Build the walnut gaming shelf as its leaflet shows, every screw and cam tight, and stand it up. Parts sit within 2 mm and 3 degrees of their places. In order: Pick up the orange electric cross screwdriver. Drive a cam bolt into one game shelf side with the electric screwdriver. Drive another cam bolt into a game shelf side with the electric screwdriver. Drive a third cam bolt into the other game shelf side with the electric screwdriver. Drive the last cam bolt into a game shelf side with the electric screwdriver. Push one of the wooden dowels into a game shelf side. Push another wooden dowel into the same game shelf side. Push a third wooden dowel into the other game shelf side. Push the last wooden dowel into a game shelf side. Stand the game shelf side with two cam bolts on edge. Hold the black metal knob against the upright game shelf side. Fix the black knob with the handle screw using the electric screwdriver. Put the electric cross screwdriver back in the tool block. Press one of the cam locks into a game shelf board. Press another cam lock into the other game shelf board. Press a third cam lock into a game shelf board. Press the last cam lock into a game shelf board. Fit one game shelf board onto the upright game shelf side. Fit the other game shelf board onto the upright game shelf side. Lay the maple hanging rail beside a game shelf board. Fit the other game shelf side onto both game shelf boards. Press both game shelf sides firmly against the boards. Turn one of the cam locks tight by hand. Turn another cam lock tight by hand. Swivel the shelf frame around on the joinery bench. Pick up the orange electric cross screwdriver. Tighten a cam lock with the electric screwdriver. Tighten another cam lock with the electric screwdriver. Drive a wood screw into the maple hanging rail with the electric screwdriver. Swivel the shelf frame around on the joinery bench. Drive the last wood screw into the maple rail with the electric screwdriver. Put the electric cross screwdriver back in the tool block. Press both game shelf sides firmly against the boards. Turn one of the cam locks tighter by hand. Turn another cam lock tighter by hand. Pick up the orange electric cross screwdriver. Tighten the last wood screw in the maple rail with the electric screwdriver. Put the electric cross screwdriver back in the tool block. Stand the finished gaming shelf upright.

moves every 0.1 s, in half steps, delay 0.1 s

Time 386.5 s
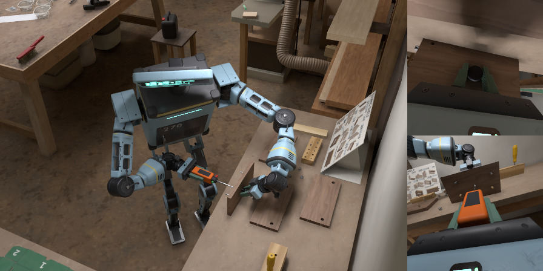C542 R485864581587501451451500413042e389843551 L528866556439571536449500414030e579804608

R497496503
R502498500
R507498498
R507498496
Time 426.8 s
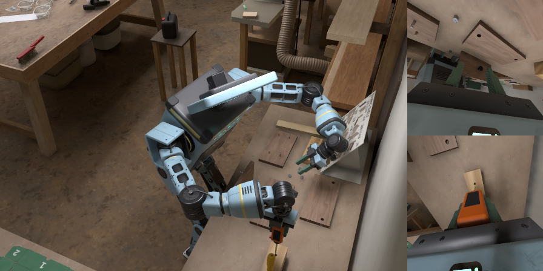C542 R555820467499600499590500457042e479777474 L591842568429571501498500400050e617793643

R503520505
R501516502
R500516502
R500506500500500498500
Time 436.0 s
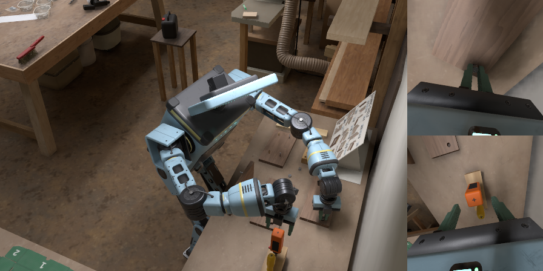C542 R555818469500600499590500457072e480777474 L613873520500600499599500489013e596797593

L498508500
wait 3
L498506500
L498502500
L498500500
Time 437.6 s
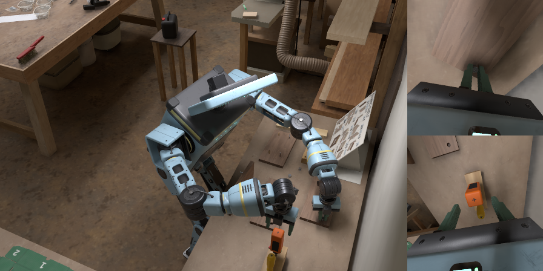C542 R555818469500600499590500457072e480777474 L613874520500600500599500489013e596798592

L502508500
L502508500
L502506500
L502506500
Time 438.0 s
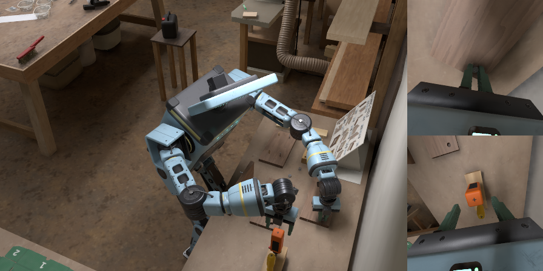C542 R555817469500600499590500457072e480777474 L613875519500600500599500489013e595799592

L502508500
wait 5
L502508499
L500506498
L498508500
L500508502
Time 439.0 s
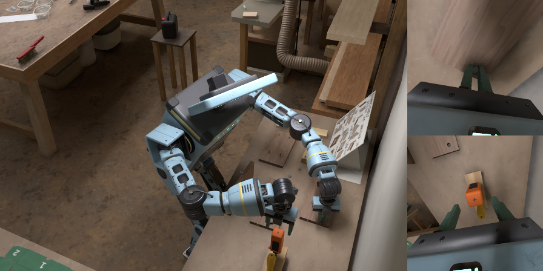C542 R555817469500600499590500457072e480777474 L613875519500600500599500489013e595799592

hold
L500506502
L499506504
L501508504
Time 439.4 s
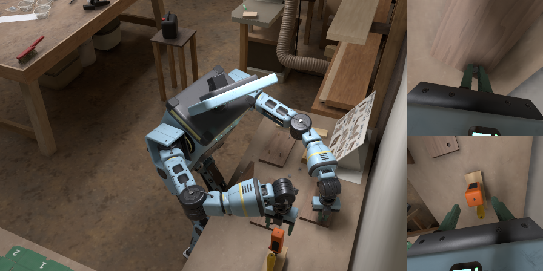C542 R555818469500600499590500457072e480777474 L613875519500600500599500489013e595799592

L503508505
L503508503
hold
L506508501
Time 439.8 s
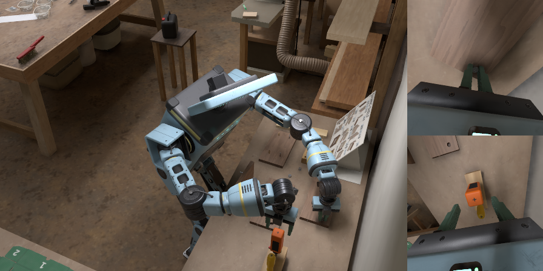C542 R555817469500600499590500457072e480777474 L613875520500600499599500489013e595799592

hold
L506508500
hold
L505508497
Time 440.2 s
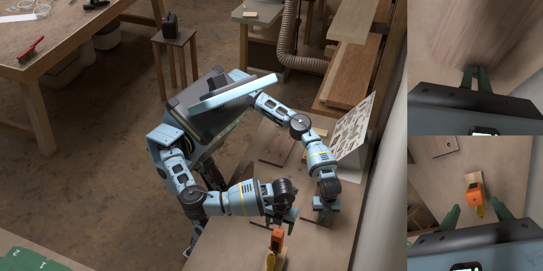C542 R555817469500600499590500457072e480777474 L613875519499600500599501489013e595799592

L503508497
L499508498
L497508497
L495508497
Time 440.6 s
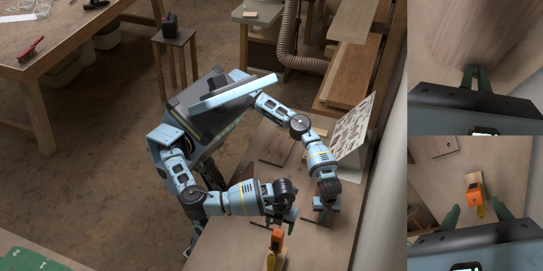C542 R555817469500600499590500457072e480777474 L614875519500600500599500489013e595799591

L490508498
hold
L492508500
L495506503
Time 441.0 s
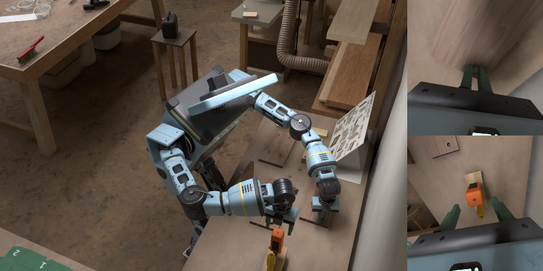C542 R555817469500600499590500457072e480777474 L613875519500600500599500489013e595799592

L499508506
L500508506
L502508509
L504508509
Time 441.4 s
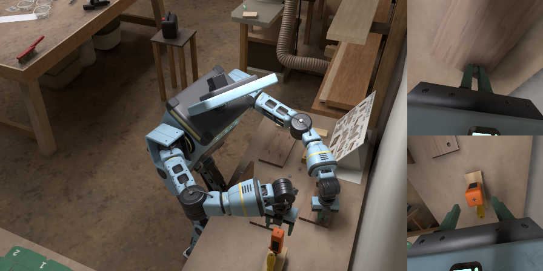C542 R555818468500600499590500457072e480777474 L612875519500600499599500489013e596799592

L506508508
L508508508
L509508504
L508508502
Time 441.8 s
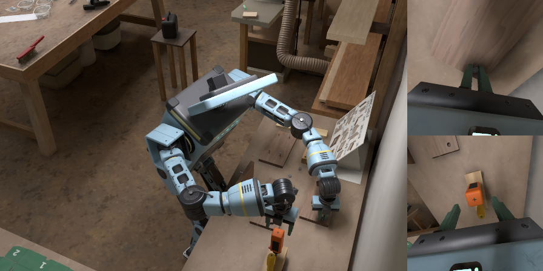C542 R555817469500600499590500457072e480777474 L614875521500600500599500489013e596799593

L504508499
L503508495
hold
L504508493
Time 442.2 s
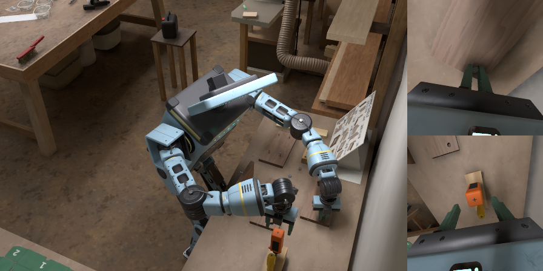C542 R555817469500600499590500457072e480777474 L614875520500600500599500489013e596799593

L502508492
L500508492
L498508493
L495508495
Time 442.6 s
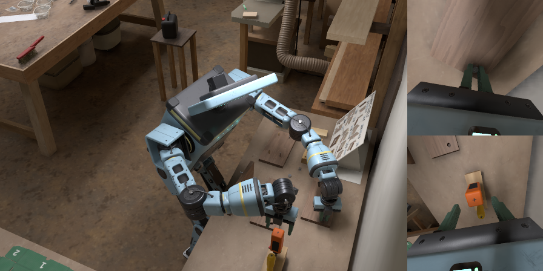C542 R555817469500600499590500457072e480777474 L614875519500600500599500489013e594800591

L493506494
L491508494
L492508492
L491508494
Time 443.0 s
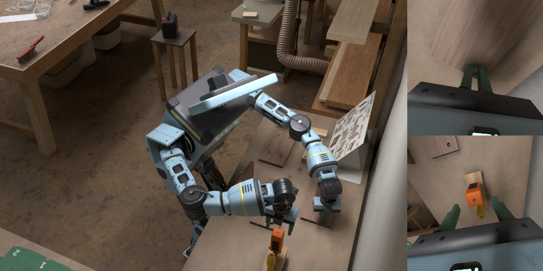C542 R555817469500600499590500457072e480777474 L614875519500600500599500489013e594800591

L491508496
hold
L498508501
L497508503
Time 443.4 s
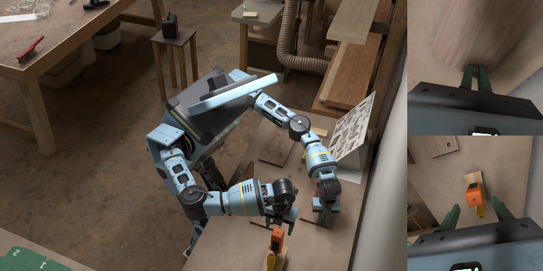C542 R555817469500600499590500457072e480777474 L613875518500600500599500489013e594800591

L497508505
hold
L496508507
L496508507
